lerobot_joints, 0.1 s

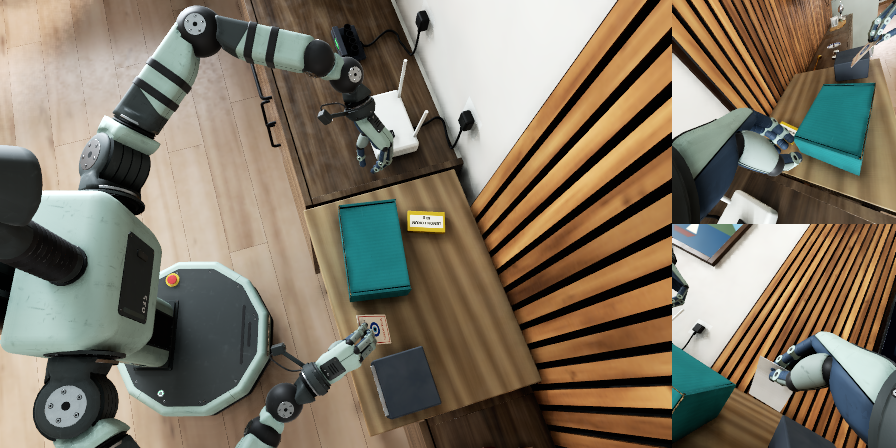R joints 83 54 60 118 -45 20 -97, 541 -79 149, 59 63 -50, 56 12 82, 0, tips 12 34 105, 18 44 105, 3 43 106, -10 43 102. L joints 124 56 48 82 31 -38 -63, 562 275 158, -16 -40 -90, -88 46 -5, 15, tips 12 -26 104, 18 -53 105, 4 -53 105, -10 -54 102. Torso joints 661. Base. Camera 483 -204 1135, 1 33 -94, 100 -1 0
{"right_j1.pos": 83.1, "right_j2.pos": 54.4, "right_j3.pos": 59.6, "right_j4.pos": 118.1, "right_j5.pos": -45.1, "right_j6.pos": 20.2, "right_j7.pos": -97.0, "right_grip.pos": 0, "right_thumb_x.pos": 12.3, "right_thumb_y.pos": 34.3, "right_thumb_z.pos": 104.6, "right_index_x.pos": 18.0, "right_index_y.pos": 43.7, "right_index_z.pos": 105.4, "right_middle_x.pos": 2.6, "right_middle_y.pos": 43.1, "right_middle_z.pos": 105.9, "right_ring_x.pos": -10.0, "right_ring_y.pos": 43.1, "right_ring_z.pos": 102.0, "left_j1.pos": 123.9, "left_j2.pos": 56.1, "left_j3.pos": 48.3, "left_j4.pos": 82.2, "left_j5.pos": 31.0, "left_j6.pos": -38.3, "left_j7.pos": -63.4, "left_grip.pos": 18, "left_thumb_x.pos": 12.5, "left_thumb_y.pos": -25.7, "left_thumb_z.pos": 104.3, "left_index_x.pos": 17.5, "left_index_y.pos": -53.1, "left_index_z.pos": 105.3, "left_middle_x.pos": 3.5, "left_middle_y.pos": -53.0, "left_middle_z.pos": 105.3, "left_ring_x.pos": -10.3, "left_ring_y.pos": -53.6, "left_ring_z.pos": 102.4, "t1.pos": 661.1, "forward.pos": 0.0, "left.pos": 0.0, "turn_left.pos": 0.0}

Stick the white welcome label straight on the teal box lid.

{"right_j1.pos": 81.6, "right_j2.pos": 45.6, "right_j3.pos": 62.3, "right_j4.pos": 116.6, "right_j5.pos": -46.1, "right_j6.pos": 29.2, "right_j7.pos": -98.8, "right_grip.pos": 0, "right_thumb_x.pos": 13.0, "right_thumb_y.pos": 41.5, "right_thumb_z.pos": 102.6, "right_index_x.pos": 17.6, "right_index_y.pos": 40.0, "right_index_z.pos": 104.1, "right_middle_x.pos": 3.2, "right_middle_y.pos": 39.4, "right_middle_z.pos": 104.1, "right_ring_x.pos": -10.4, "right_ring_y.pos": 42.2, "right_ring_z.pos": 101.8, "left_j1.pos": 123.9, "left_j2.pos": 56.2, "left_j3.pos": 48.3, "left_j4.pos": 82.2, "left_j5.pos": 30.9, "left_j6.pos": -38.3, "left_j7.pos": -63.4, "left_grip.pos": 18, "left_thumb_x.pos": 12.4, "left_thumb_y.pos": -25.3, "left_thumb_z.pos": 104.3, "left_index_x.pos": 17.5, "left_index_y.pos": -52.7, "left_index_z.pos": 105.5, "left_middle_x.pos": 3.6, "left_middle_y.pos": -53.2, "left_middle_z.pos": 105.1, "left_ring_x.pos": -10.3, "left_ring_y.pos": -54.4, "left_ring_z.pos": 101.7, "t1.pos": 661.7, "forward.pos": 0.0, "left.pos": 0.0, "turn_left.pos": 0.0}
